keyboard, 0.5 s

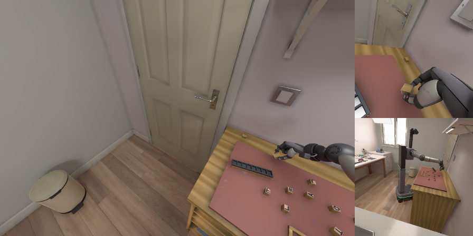R 475 512 335, -30 95 3, 9 0 100, 8, tips 13 25 104, 13 54 105, 5 37 58, -8 34 52. Base. Head 0 40. Camera 1442, 0 64 77, 100 0 0

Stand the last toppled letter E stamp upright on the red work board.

> d25 f30 s45 i3 e7 j15 x8 thumb 0 -2 1 index 0 3 0 middle 0 0 -2 ring 0 0 -1
